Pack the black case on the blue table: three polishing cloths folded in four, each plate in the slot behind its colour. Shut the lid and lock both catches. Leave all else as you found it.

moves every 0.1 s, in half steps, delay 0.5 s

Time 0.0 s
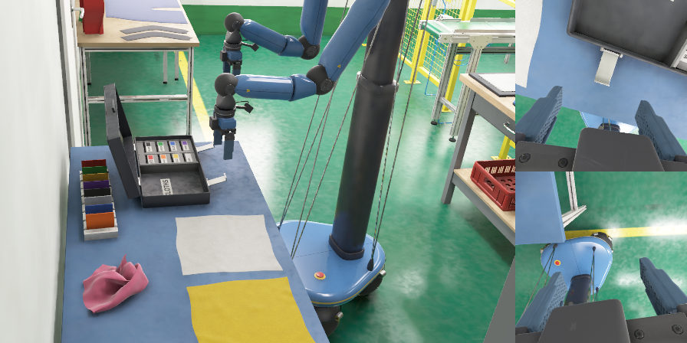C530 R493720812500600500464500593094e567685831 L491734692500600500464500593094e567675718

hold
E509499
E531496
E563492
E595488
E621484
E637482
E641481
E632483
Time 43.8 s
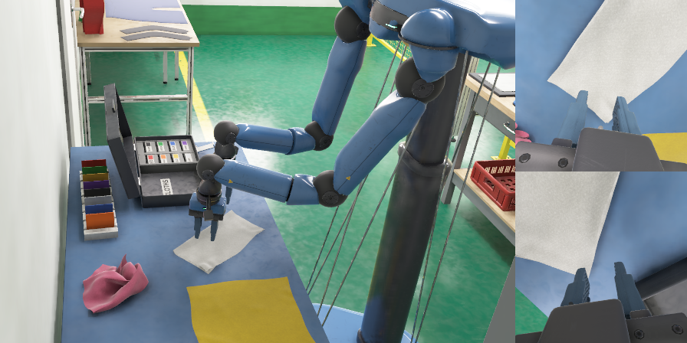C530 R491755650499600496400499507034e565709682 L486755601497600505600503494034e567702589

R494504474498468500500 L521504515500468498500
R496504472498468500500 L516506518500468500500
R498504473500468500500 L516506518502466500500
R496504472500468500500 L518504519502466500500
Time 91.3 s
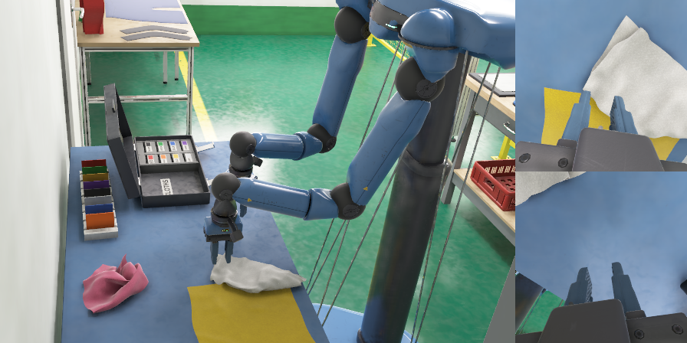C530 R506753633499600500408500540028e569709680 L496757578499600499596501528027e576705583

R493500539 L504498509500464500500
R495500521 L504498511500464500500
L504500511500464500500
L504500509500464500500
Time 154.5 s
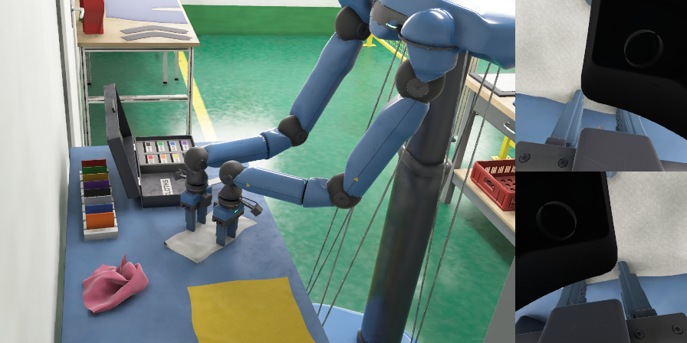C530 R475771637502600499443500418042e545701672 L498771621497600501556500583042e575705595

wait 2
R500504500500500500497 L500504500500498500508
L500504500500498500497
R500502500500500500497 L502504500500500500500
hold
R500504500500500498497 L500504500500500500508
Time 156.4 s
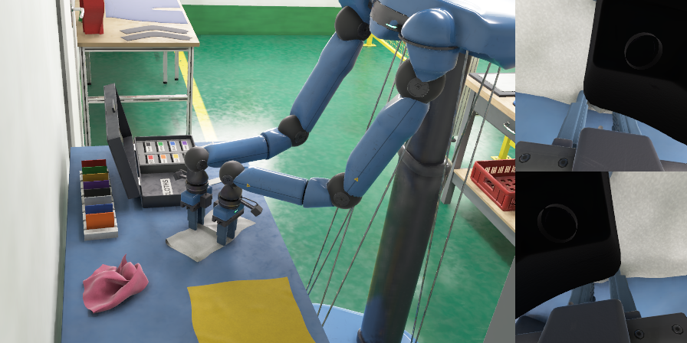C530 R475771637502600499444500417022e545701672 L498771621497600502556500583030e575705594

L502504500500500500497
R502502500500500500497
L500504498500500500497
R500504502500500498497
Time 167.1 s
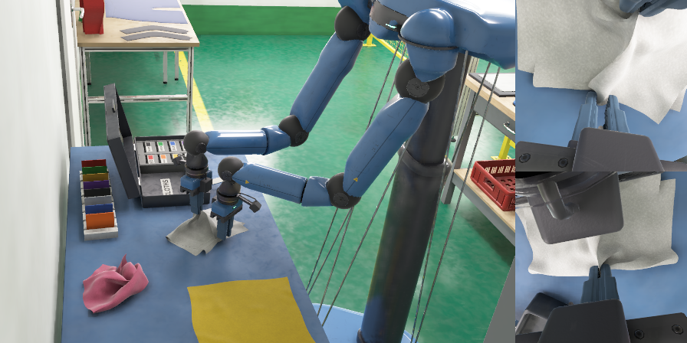C530 R475758637504600498444500417002e545701672 L496767620496600502556500583014e575705594

hold
hold
hold
L500498500500500500508
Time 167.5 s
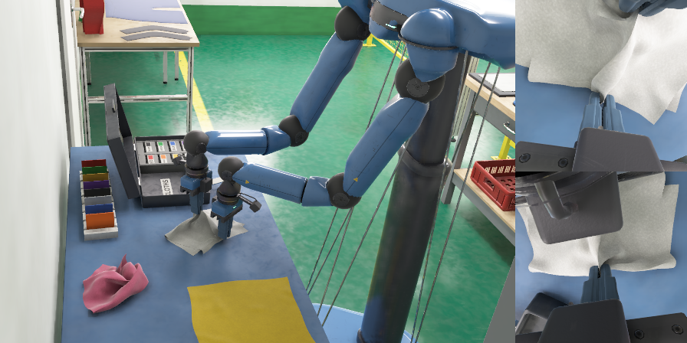C530 R475758637504600498444500417002e545701672 L497767620496600502556500583006e575705594

hold
hold
hold
hold
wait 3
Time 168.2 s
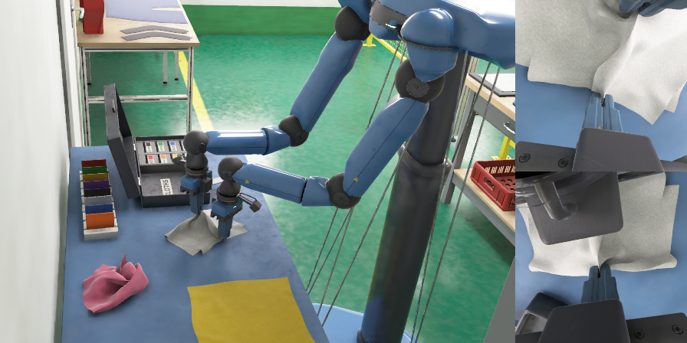C530 R475758637504600498444500417002e545701672 L497767620496600502556500583003e575705594

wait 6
R500498500500500500504 L502500500500500500504
L502498500
R498490498498502500500 L502480500499502504500
R498482498496504499500 L502462502499504506500
R500472498494502501500 L502452502499504506500
R502464500490500500500 L500448500498502508500
R502458500487502501500 L500446500496502509500
R502454502489504502500 L500446500491502510500
R502450502489504504500 L500446500490504510500
R502446500487504505500 L498446498491504510500
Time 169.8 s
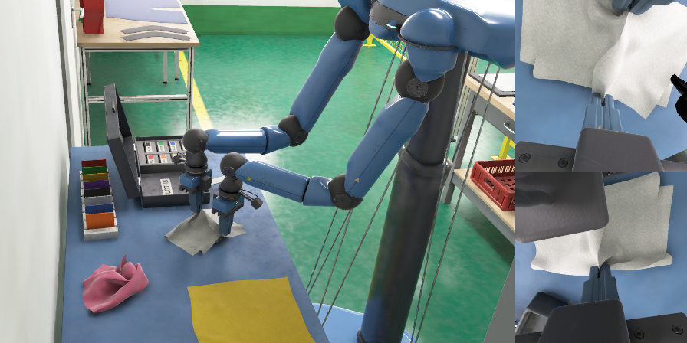C530 R474756636504600496442499418002e545701672 L497763620494600502557502582003e576705594

R502446500487504505500 L498446498491504510500
R502448502488504506500 L500448498490506510500
R505462505490510506500 L497460497490512508500
R508476508490518506500 L495476497492520506500
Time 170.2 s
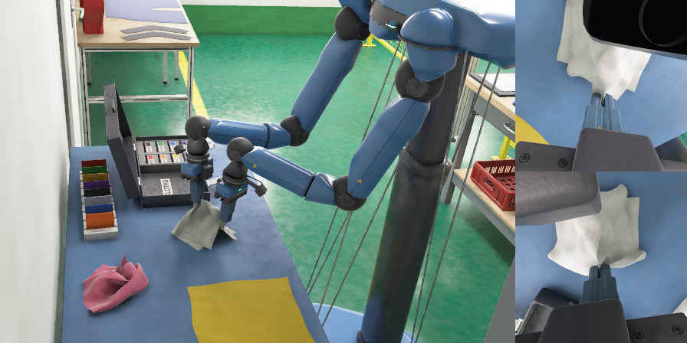C530 R475747637502599488441492420002e546702674 L497751620487599499558509581003e579706594

R508482510492522506500 L495484495494522507500
R510486510492524506500 L495486495494522507500
R510488510494524507500 L493486494492524506500
R512488511494522507500 L493488496492524508500
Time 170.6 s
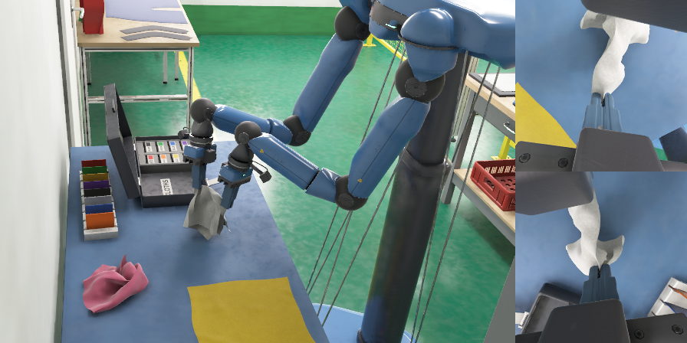C530 R475735637497598478439481423002e547703677 L497739620479597492560520578003e580706595

R512486509494522507500 L495486497494524509500
R510486509494524507500 L495486497496524507500
R510488509496524507500 L493486496496522507500
R512488509496524507500 L492488498494522507500
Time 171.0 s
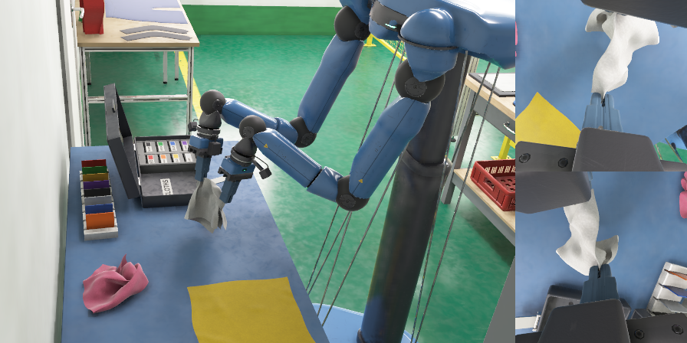C530 R477730639488596473429473435002e553705679 L495734619472596491570527566003e581706595

R513486507496524507500 L492488498496524509500
R513486507496524509500 L492486498496524509500
R513486507496522509500 L492486498496524509500
R513488507496522507500 L492486498498522508500
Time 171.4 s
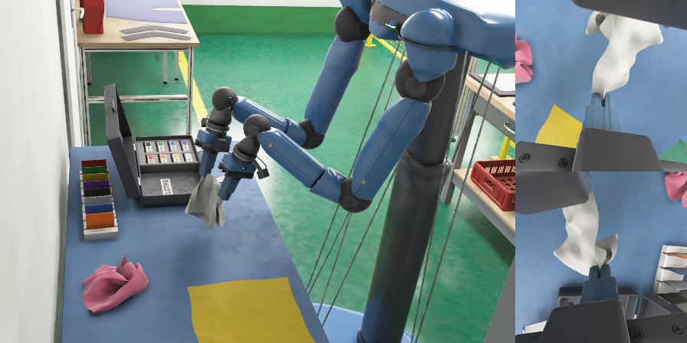C530 R479727641478594472420467450002e560707682 L494731618465593493580534550003e583707594

R509490504499518506500 L492488500499518506500
R507492504499514506500 L494492501499514506500
R503496503499508504500 L498496500499508504500
hold
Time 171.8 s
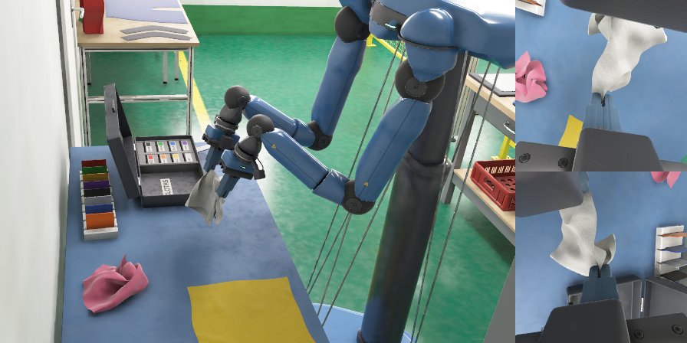C530 R482724643467591475415460466002e567709684 L492728618458591496585541534003e585708593

L500500500
hold
hold
hold
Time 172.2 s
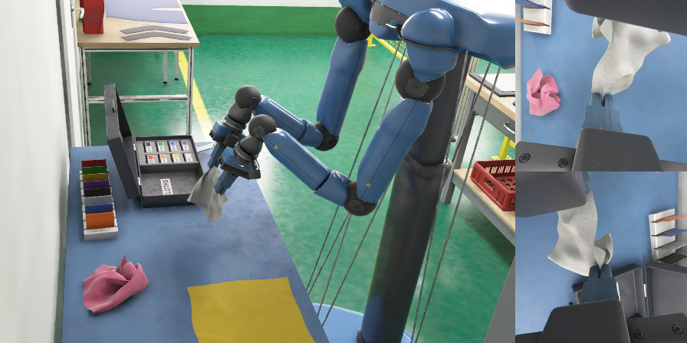C530 R484722644459589478413455479002e572710685 L490726618453588501587545521003e586708592

hold
hold
hold
hold
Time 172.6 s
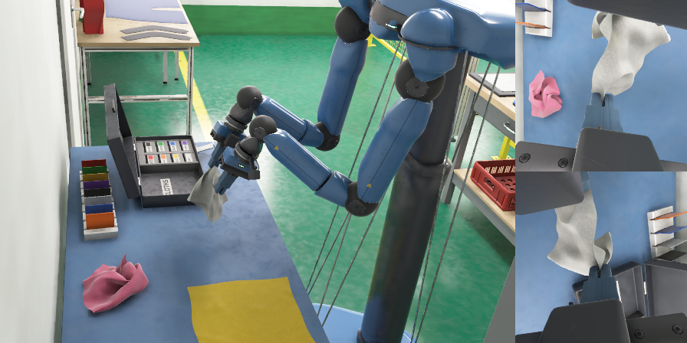C530 R484722644459588478413455480002e572710685 L490726618453588502587546520003e586708591

hold
hold
hold
hold
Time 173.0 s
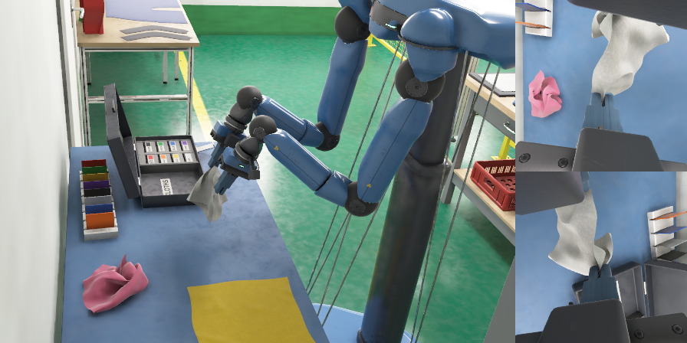C530 R484722644459588478413455480002e572710685 L490726618453588502587546520003e586708591

hold
B500498500
B500491500
B500481500
B500471500
B500463500
B500456500
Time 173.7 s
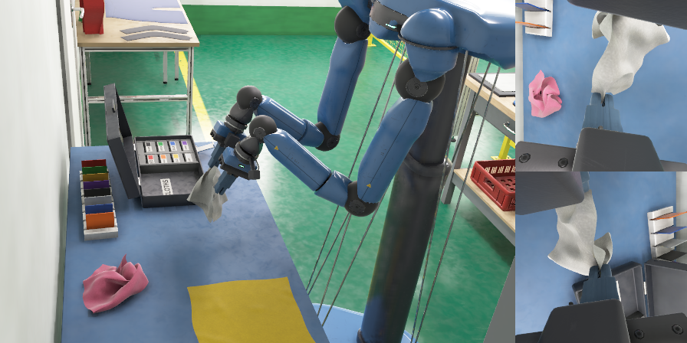C530 R484722644459588478413455480002e572710685 L490726618453588502587546520003e586708591

B500451500
B500448500
B500447500
B500447500
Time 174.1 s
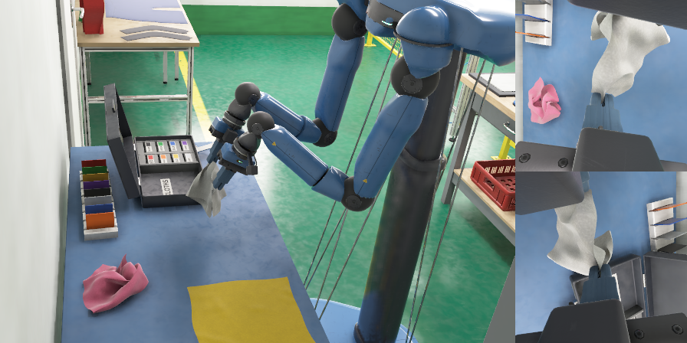C530 R482722653459589479413455480002e570710693 L488726626453588502587546520003e584708599

B500448500
B500451500
B500457500
B500463500
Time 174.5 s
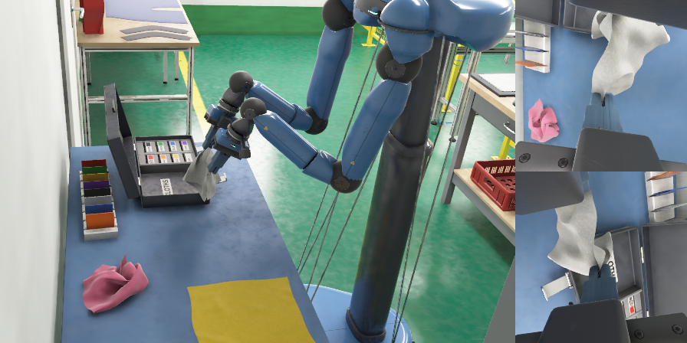C530 R477722676459588478413455480002e565710714 L483726649453588502587546520003e580708620

B500471500
B500480500
B500490500
hold
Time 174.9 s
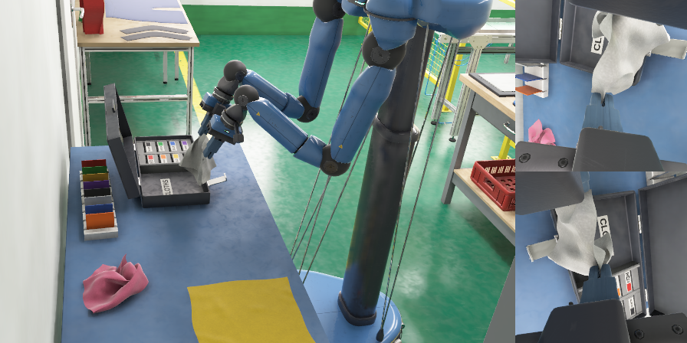C530 R472722698459588478413455480002e560710736 L478726671453588501587546520003e575708642

hold
hold
R500500500 L500500500
R499510504e500510500 L499510504e500510500
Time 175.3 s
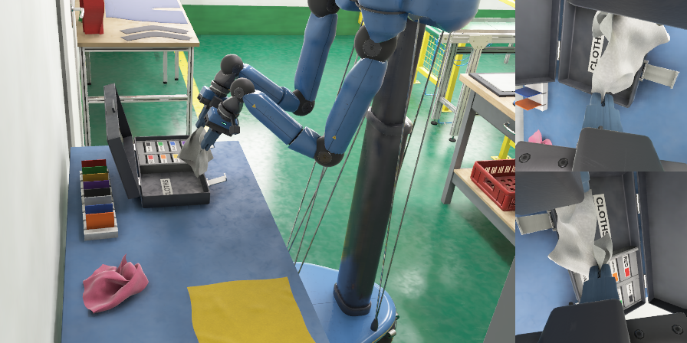C530 R470722710459588478413455480002e558710749 L476726683453588501587546520003e572708656

R499526504e500526500 L499526504e500526500
R500540500e502538500 L500540500e500538500
R500544498e502542500 L500544498e502542498
R500542498e502542500 L500542498e500542500
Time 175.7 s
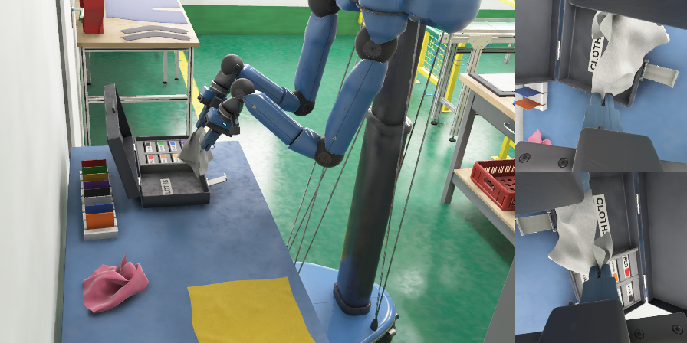C530 R470722708459588479413455480002e557710750 L476726682453588502587546520003e571708656

R500532500e496540499 L500530500e498538502
R502514500e496522499 L500514500e498522502
hold
hold
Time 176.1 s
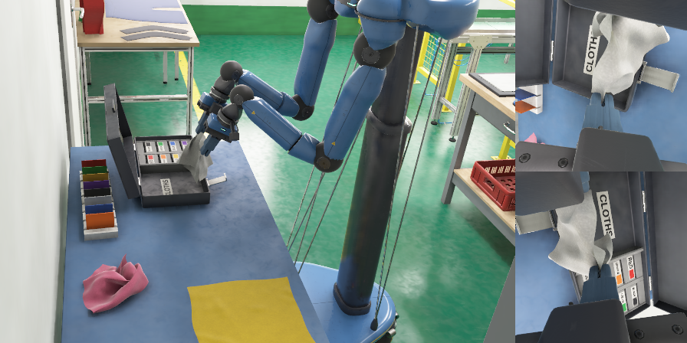C530 R470729709459588478413455480002e558715750 L476733683453588502587546520003e572713656

R500500500 L502500500
hold
hold
hold
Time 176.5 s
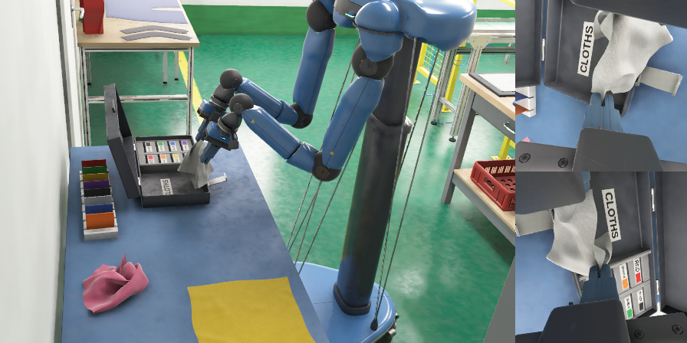C530 R470734709459588478413455480002e557723750 L476738682453588502587546520003e571721656

hold
hold
hold
R500500500
hold
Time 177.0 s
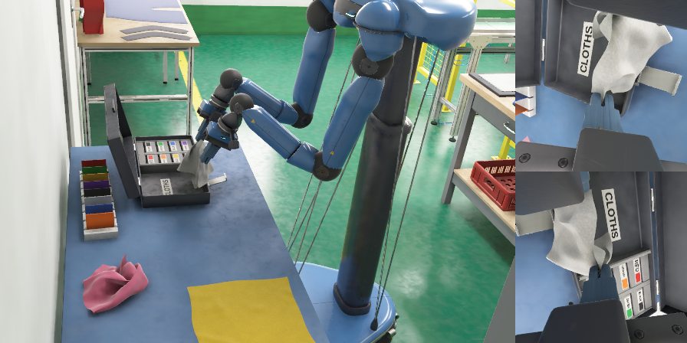C530 R470734709459588478413455480002e557722750 L476738682453588502587546520003e571721656

R496506499500500498500 L496506499500500498500
R489516495 L489514495501502496500
R479522493499500494500 L479522491501502494500
R471526491500500492500 L472526489502500492500
R463524490502500492500 L463524490502500492500
R461520489502500490500 L461520491502500490500
R459518491502500490500 L461518491502500490500
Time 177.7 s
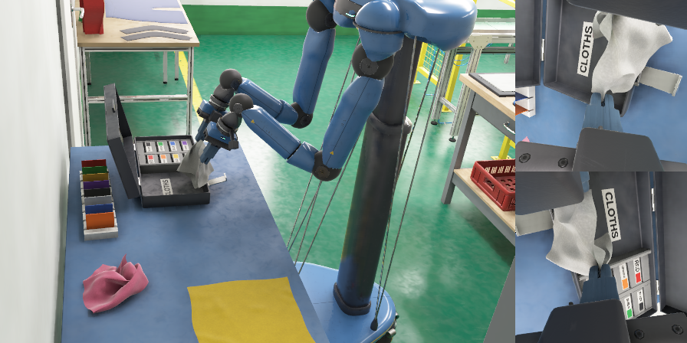C530 R469735709459589479413455480002e557722750 L476739682453589502587545520003e571720656

R461518491502500492500 L461518491502500492500
R465522492502500492500 L463522491502500492500
R467528492504502491500 L467526492502500490500
R469532493504502491500 L469528493502500490500
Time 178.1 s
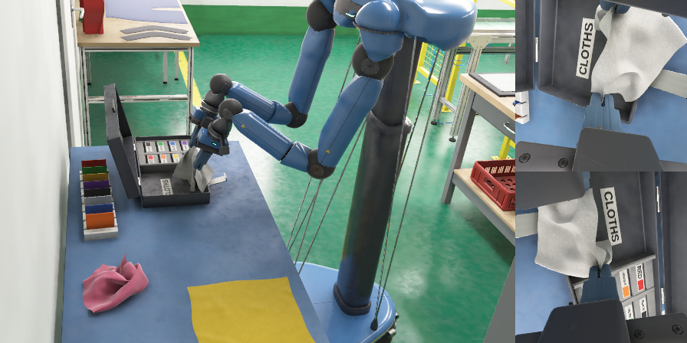C530 R463740707464591479411460480002e551721748 L469744680459591503589540520003e566719657

R471534493502500492500 L471530491500500492500
R471534493502500492500 L471530493500500492500
R469532493504500493500 L469528493502500492500
R469532493504500493500 L469528493502500490500
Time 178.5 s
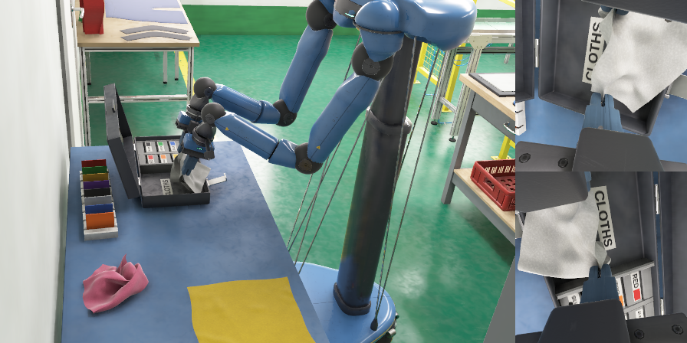C530 R455745705471594480408467479002e541718744 L461749678465594505592533521003e556716657

R469532493502500490500 L471530493502500490500
R471532493502500490500 L469530493502500492500
R471532493502500492500 L469530493502500492500
R473528494501500494500 L473524494500500492500
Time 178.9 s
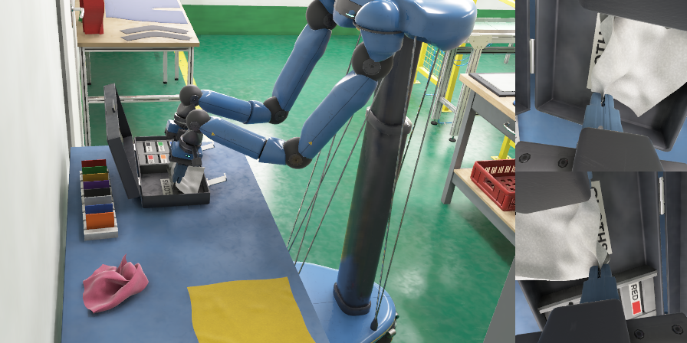C530 R448753703478596483406474479002e533715741 L454756677472596505594526521003e547711658

R479520495501500494500 L481518496499500494500
R490512498 L490510498
R498504500
L500498500
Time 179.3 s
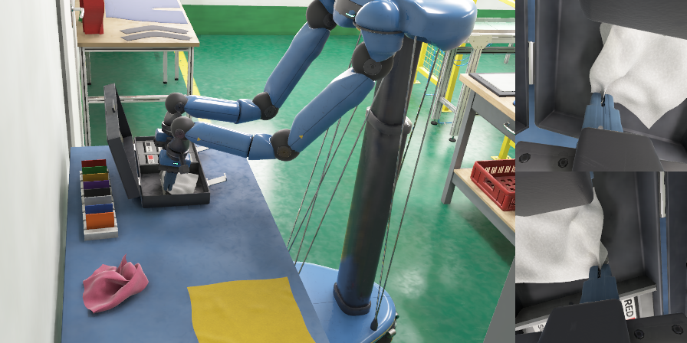C530 R440761702485598485404482478002e524710738 L447763675480598507596519521003e538705658

hold
L500500500
hold
hold
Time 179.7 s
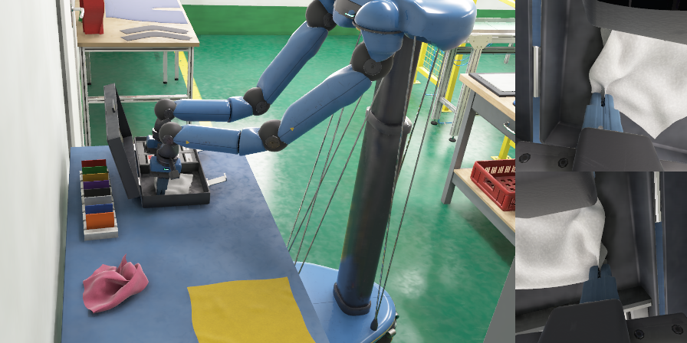C530 R436766701489598486403486478002e517706736 L442768674485599507597514521003e530699658

R500498502 L500500502
hold
hold
hold
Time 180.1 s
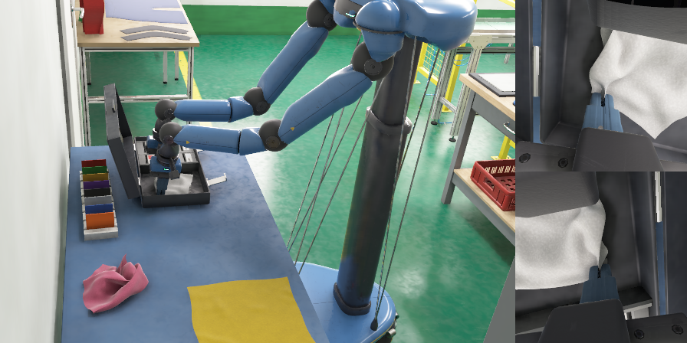C530 R436766701489598486403486478002e518706736 L442768674484598507597514521003e530699658

R500500500502500500530 L500500500500500500529
hold
R500500500
hold
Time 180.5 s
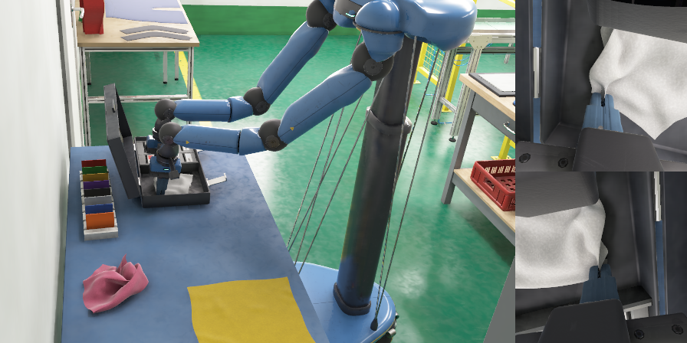C530 R436766701489598486403486478002e517706736 L442768674484598507597514521003e529699658

hold
hold
hold
hold
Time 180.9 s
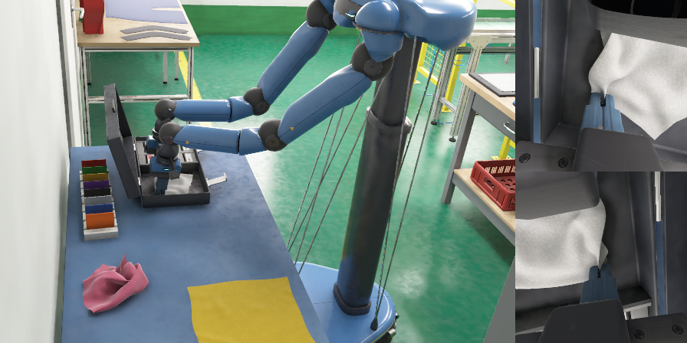C530 R436766701488598487404486478002e517706736 L442768674484598507597514521011e529699658

hold
hold
R500492500 L500496500
R500474500 L502486500
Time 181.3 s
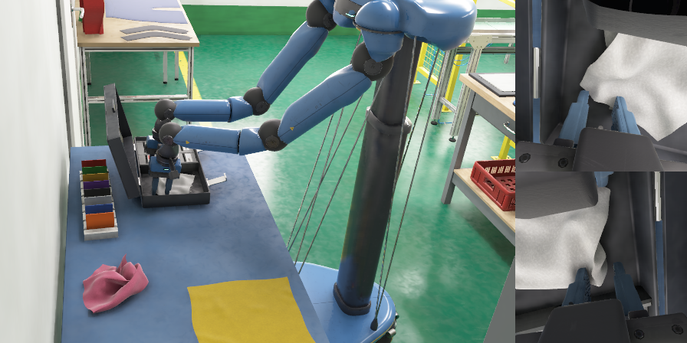C530 R436766701488598487404486478032e517706736 L442768674484598507597514521032e529699658

R500454500 L502472500
R502432500 L502460500
R506428501500506498500 L500454500
R514458501499520496500 L500452500
R520490501499532494500 L505454497
R524502501502536492500 L517466489498498502500
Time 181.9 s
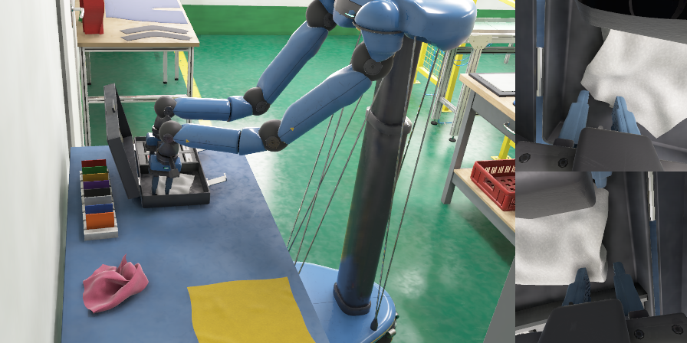C530 R435762701488598487404486478032e517706736 L442766674484598507597514521032e530699658

R525500500502536492500 L529478482495498503500
R527498500500536492500 L537482480495500505500
R527498500500538492500 L540484476495500505500
R525500500499536494500 L540486476493498505500
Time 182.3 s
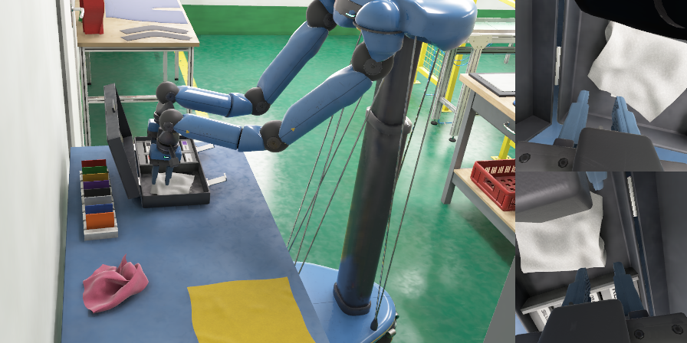C530 R438751701489599488401488492032e518706736 L442754674484598507597514521032e531700658

R526500502502536492500 L538488476493498505500
R526500502502536492500 L540488476493500505500
R523500499499536494500 L540486476495500505500
R521502499501536494500 L538486476495498505500
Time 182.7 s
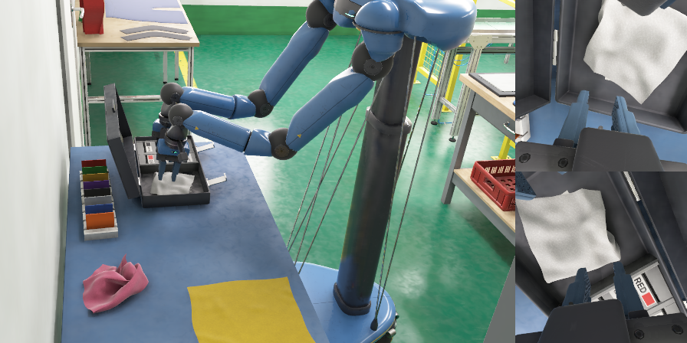C530 R443750701492599491402493517032e520708736 L449750670481598504596518522032e537705657

R520506501501536494500 L538486476493498505500
R516508500501536494500 L539488474495500505500
R513510497503536495500 L537490472497500503500
R513510497503536497500 L536494469497500503500
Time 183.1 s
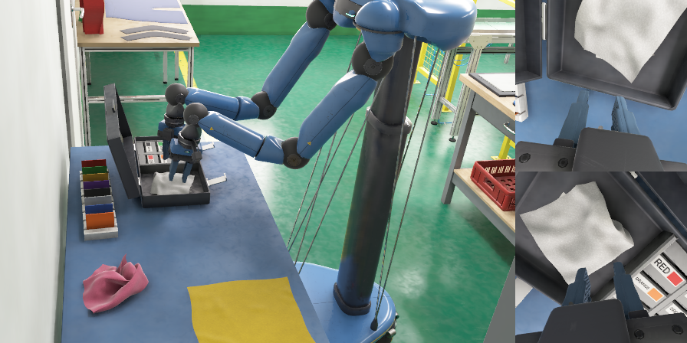C530 R449751701495600493412499547032e524710736 L459747664476597498595524521032e549712655

R513510497503536497500 L536496469497500503500
R515512499503536497500 L536496467
R515512499503538497500 L534496467500500502500
R515512497501538496500 L534496467499500504500
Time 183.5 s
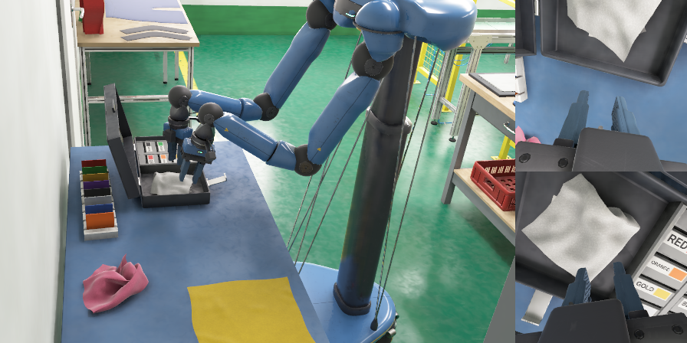C530 R453752701497600496426501567032e525711736 L466744659473596495594528521032e555716653

R513510497501536496500 L534496467499498504500
R513510499503536497500 L534494467499500504500
R513510499503534497500 L533494471
R511510498501528496500 L528496476498500502500
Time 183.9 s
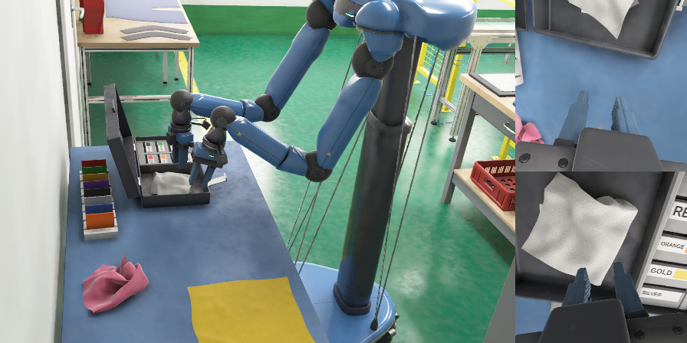C530 R456755701499600499448501586032e527711735 L474743652471595493593530521032e564719651

R509506498501520496500 L519498482
L508500492
hold
hold
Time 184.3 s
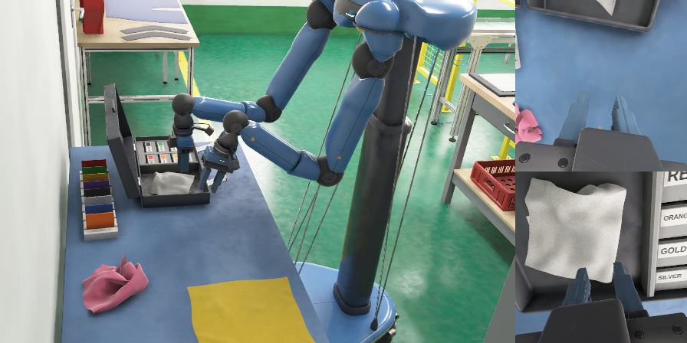C530 R459757700502600500475500597032e528712735 L482742644467594493592533520032e572721649

hold
R508516510
R514534520
R511540515
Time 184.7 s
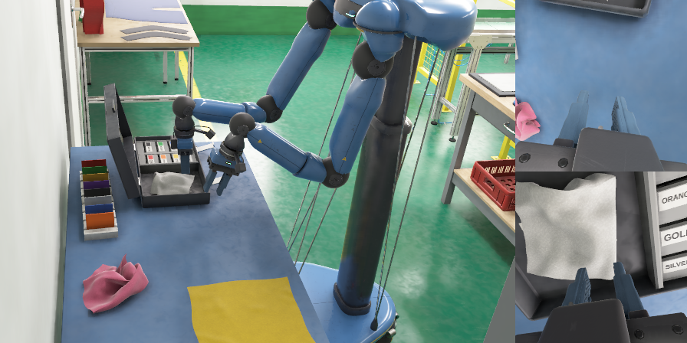C530 R460758700504600500487500599032e528712735 L485742641467594492592534520032e576722649

R503536505
R500528502
R500520500
R500510500
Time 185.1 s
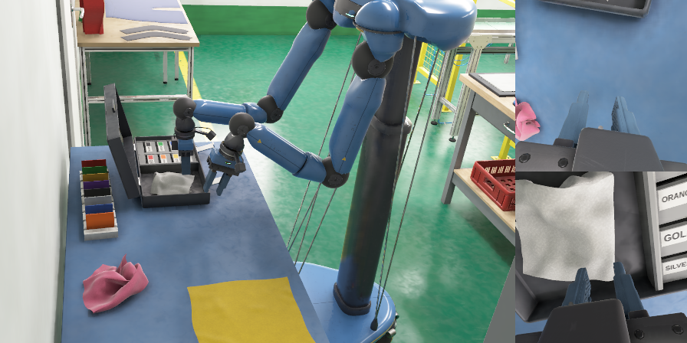C530 R461761701504600500486500599032e529712736 L485742641467594492592534520032e576722649

R502502500
hold
R500502500
hold
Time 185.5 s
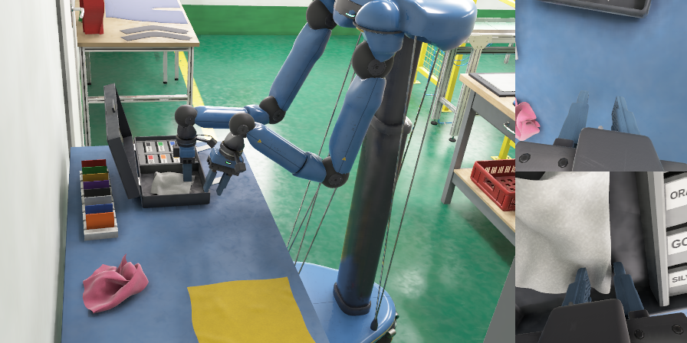C530 R462768703504600500486500599032e531714737 L485742641467594492592534520032e576722649

R500500500
R500500500500500500497
R500500498
hold
R501500496
